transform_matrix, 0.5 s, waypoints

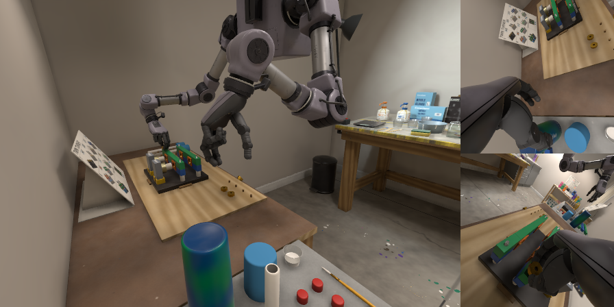R 399 -407 141, 0 -1 -100, -19 98 -1, 20, tips 14 29 123, 22 65 125, 5 64 124, -11 40 62, -27 38 56. L 450 343 298, 4 38 -93, -52 80 30, 65, tips 15 -7 125, 24 -86 125, 5 -87 125, -11 -40 66, -27 -37 60. Base. Camera 697 741 466, -50 -81 -32, -84 54 -5
right matrix: -0.983 -0.186 -0.002 0.399 -0.186 0.983 -0.010 -0.407 0.003 -0.009 -1.000 0.141; gripper: 0.020; thumb: 0.014 0.029 0.123; index: 0.022 0.065 0.125; middle: 0.005 0.064 0.124; ring: -0.011 0.040 0.062; little: -0.027 0.038 0.056
left matrix: -0.853 -0.520 0.043 0.450 -0.469 0.800 0.375 0.343 -0.229 0.300 -0.926 0.298; gripper: 0.065; thumb: 0.015 -0.007 0.125; index: 0.024 -0.086 0.125; middle: 0.005 -0.087 0.125; ring: -0.011 -0.040 0.066; little: -0.027 -0.037 0.060
base: 0.000 0.000 0.000

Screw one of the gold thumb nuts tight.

right matrix: -0.646 0.764 -0.004 0.398 0.764 0.646 -0.003 -0.407 0.000 -0.005 -1.000 0.141; gripper: 0.005; thumb: 0.018 0.048 0.118; index: 0.021 0.053 0.121; middle: 0.005 0.057 0.121; ring: -0.011 0.041 0.057; little: -0.027 0.039 0.053
left matrix: -0.853 -0.520 0.042 0.450 -0.469 0.800 0.376 0.343 -0.229 0.301 -0.926 0.298; thumb: 0.015 -0.007 0.124; index: 0.024 -0.086 0.126; middle: 0.005 -0.088 0.125; ring: -0.011 -0.040 0.065
